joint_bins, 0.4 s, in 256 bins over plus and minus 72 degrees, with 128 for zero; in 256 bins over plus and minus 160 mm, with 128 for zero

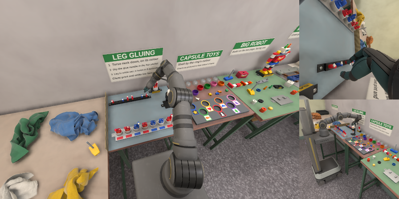R joints 19 60 13 43 31 91 -150, 594 2 885, 36 28 -89, -60 80 1, 17, tips 13 19 104, 13 60 105, 6 36 62. Torso joints 472. Base. Head -15 48. Camera 16 138 1442, 64 -17 -74, -26 -97 0

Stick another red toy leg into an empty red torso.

128 129 128 128 127 128 126 54 128 128 128 128 128 128 128 128 128 128 128 128 128 128 128
